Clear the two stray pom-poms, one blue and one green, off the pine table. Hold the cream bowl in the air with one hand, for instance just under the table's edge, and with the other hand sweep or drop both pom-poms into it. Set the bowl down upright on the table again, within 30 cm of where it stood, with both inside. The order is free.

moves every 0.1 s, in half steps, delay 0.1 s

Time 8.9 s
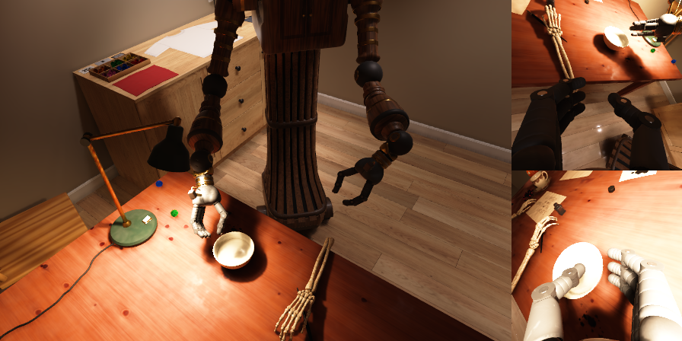C541 R450714424513560421405529507034t500473645i523525646m500525646r477525646e450655552 L555699442427560469443471577034t500527645i523475647m500475647r477475647e593649545

R498522490
R499534483
R502544480
R504542485
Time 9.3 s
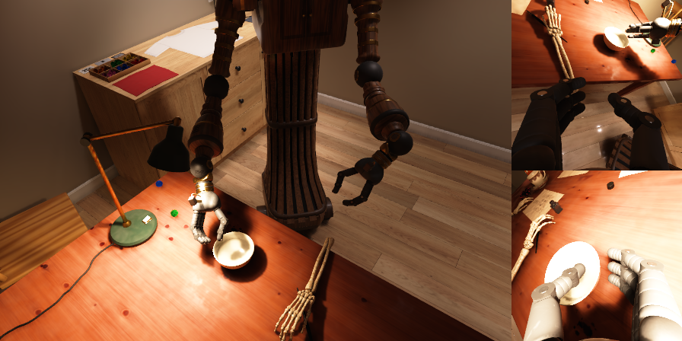C541 R450721421513560421405530506034t500473645i523525646m500525646r477525646e452654547 L556699442427561469443471577034t500527645i523475647m500475647r477475647e593649545

R504532489t500504500i500497500m500497500r500497500 L501498502
R502528490t500505500i500496500m500496500r500496500
R500524489t500505500
R499514494t500505500i500496500m500496500r500496500
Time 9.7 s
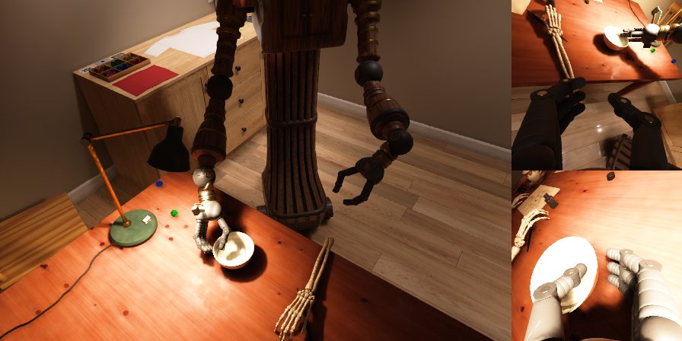C541 R451728418513560421405530506028t500476645i523522646m500522646r477522646e456650538 L556699443427560469443471577034t500527645i523475647m500475647r477475647e594648545

Rt500505500i500496500m500496500r500496500 L497498499
Rt500505500
Rt500505500i500496500m500496500r500496500
Rt500505500i500496500m500496500r500496500 L503498503
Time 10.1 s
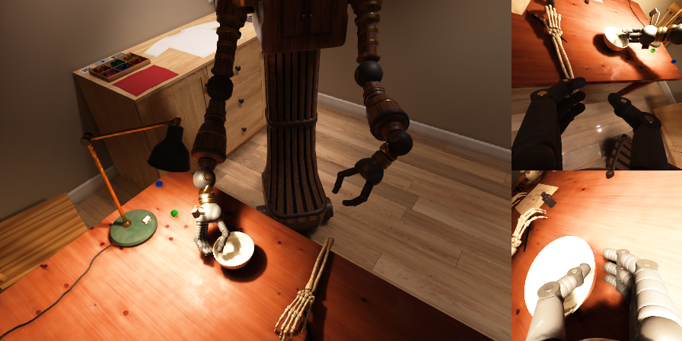C541 R451729418513560421405530506020t500481645i523518646m500518646r477518646e457648535 L555699442427560469443471577034t500527645i523475647m500475647r477475647e593648545

R502500499t500505500
Rt500505500i500496500m500496500r500496500
Rt500505500i500496500m500496500r500496500
Rt500505500i500496500m500496500
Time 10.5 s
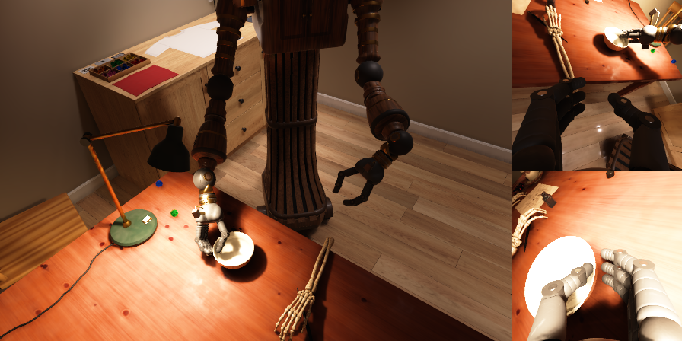C541 R451729417513560421405529506010t500487645i523514646m500514646r477514646e457648535 L556699442427560469443471577034t500527645i523475647m500475647r477475647e594649545

Rt500499500i500496501m500496501r500496501
Ri500496501m500496501r500496501
Ri500495500m500495500r500496500
Rt500499500i500494500m500494500r500494500
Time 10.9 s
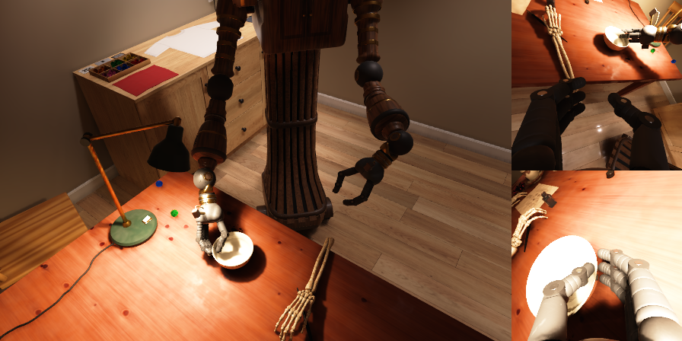C541 R451729418513560421405529506005t500488645i523510647m500510647r477510647e457648534 L556699442427560469443471577034t500527645i523475647m500475647r477475647e594649545

Rt500505499i500498499m500498499r500498499
Rt500513495i500495497m500495497r500495497
Rt500521490i500492495m500491495r500492495
Rt500524486i500488493m500487493r500489494
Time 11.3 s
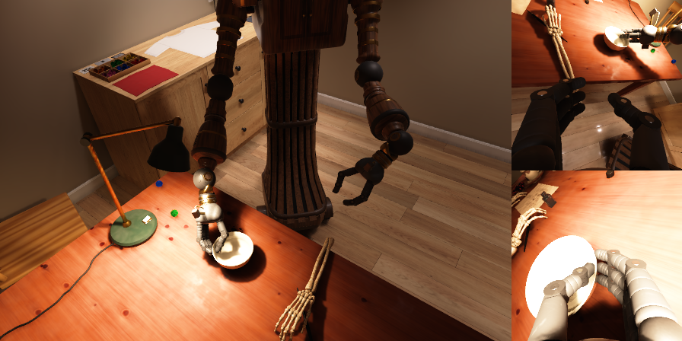C541 R451729418513560421405529506000t500490644i523506646m500507646r477505645e457648535 L556699442427560469443471577034t500527645i523475647m500475647r477475647e594649545

Rr500491496
Rt500522488i500487494m500486493r500490496 L499498503
R498496505t500521488
R501498502
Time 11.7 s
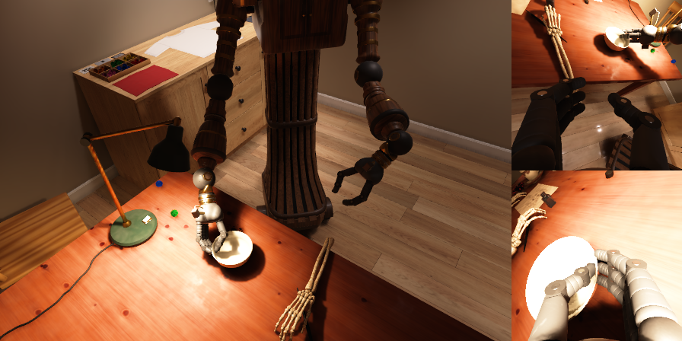C541 R450729418513560421405530507000t500492644i523505645m500507646r477504645e457648535 L555699442427560469443471577034t500527645i523475647m500475647r477475647e593649545

Ri500488495r500490495
hold
R501498502
R502490504
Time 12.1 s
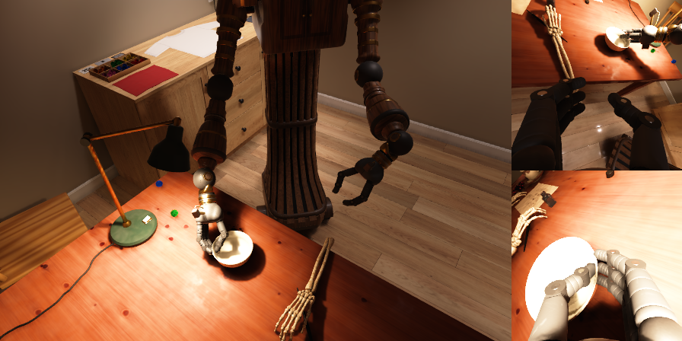C541 R451729418513560421405529506000t500492644i523505646m500506646r477504645e457648535 L556699442427560469443471577034t500527645i523475647m500475647r477475647e593649545

R504480505500498500500
R515468509500494500500
R531462517499488498500
R550462524498484496500i500492496r500488494
